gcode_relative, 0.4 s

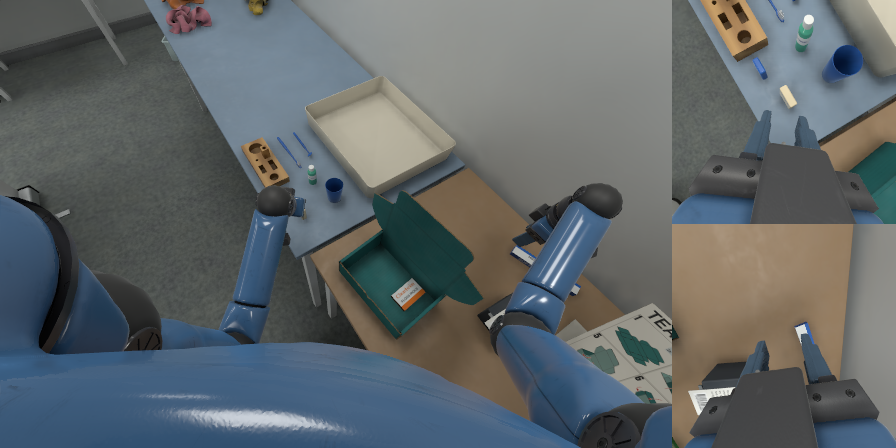R 563 -405 955, 17 6 -98, 76 -64 9, 48. L 524 242 934, 50 9 -86, 8 -100 -5, 36. Base. Camera 94 14 1671, 48 11 -87, 22 -98 0

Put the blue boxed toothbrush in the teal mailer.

T1 G91 G1 X-14.8 Y-93.7 Z-65.8 A-5.9 B1.7 C6.7 S47.5
